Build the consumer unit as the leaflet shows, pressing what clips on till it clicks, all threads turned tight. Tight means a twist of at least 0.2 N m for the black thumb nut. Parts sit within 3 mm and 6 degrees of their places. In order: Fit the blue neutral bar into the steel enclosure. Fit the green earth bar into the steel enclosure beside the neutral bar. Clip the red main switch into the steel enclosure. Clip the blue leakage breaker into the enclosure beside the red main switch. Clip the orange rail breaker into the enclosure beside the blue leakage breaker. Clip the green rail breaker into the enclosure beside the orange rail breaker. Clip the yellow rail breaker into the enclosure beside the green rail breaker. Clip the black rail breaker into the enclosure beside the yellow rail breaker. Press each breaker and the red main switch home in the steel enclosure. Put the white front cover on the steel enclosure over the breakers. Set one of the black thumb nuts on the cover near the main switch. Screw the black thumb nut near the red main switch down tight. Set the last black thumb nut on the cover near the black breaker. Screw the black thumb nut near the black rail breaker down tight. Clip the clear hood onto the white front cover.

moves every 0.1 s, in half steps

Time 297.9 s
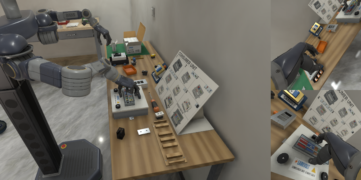C534 R485643452503600502598497517072t515502624i523589626m506588625r490542559l478541554e449570371 L437607572500600500404500527037t515479624i524428626m506427625r490460566l479461559e335557577

Rl500500503
Rt500501500r499500503l500500503
Rm500501500r500500502l500500502
Rr500500502
Rt500501500l501500501
Rr500499501l501500501
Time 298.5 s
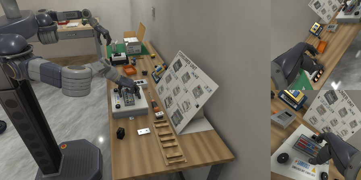C534 R485643452503600502599497517072t515503624i523590626m506590625r490541565l478540558e449570371 L437607572500600500404500527037t515479624i524428626m506427625r490460566l479461559e335557577

R499496499
R499480499l500499501
R496458496e496472496
R487440485e487456479
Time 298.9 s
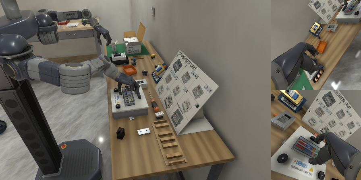C534 R485637451503600502598497517072t515503624i523590626m506590625r490540566l478539559e448567370 L437608572500600500404500527037t515479624i524428626m506427625r490460566l479461559e335557577

R475430472e477452467
R459436454e463456452
R446450439e449462439
R441458430e438486430
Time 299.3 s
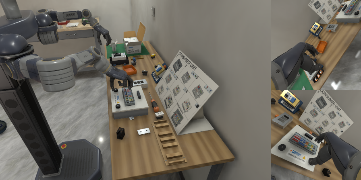C534 R477625443503600502598496517072t515503624i523590626m506590625r490540566l478539559e440558360 L437607572500600500404500527037t515479624i524428626m506427625r490460566l479461559e335557577

R441462430e432508429
R444466437
R451472445e432506448
R463478458e445522455
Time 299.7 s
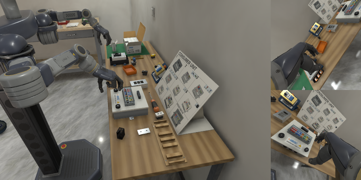C534 R464617428503600502598496517072t515503624i523590626m506590625r490540566l478539559e425558345 L437607571500600500404500527037t515479624i524428626m506427625r490460566l479461559e335557577

R475484472e462518472
R487492485
hold
hold
